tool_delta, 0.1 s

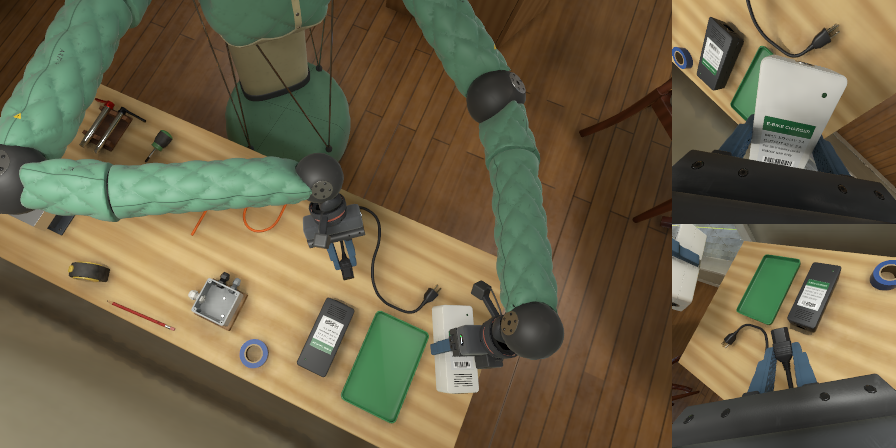R 21 901 176, 24 79 -56, -97 14 -20, 23. L 231 891 3, -34 93 -13, 94 34 0, 70. Camera 1041, 0 96 27, 100 0 0

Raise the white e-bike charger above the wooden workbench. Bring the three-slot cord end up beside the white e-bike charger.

R514498489513502485477 L509487479508498489490
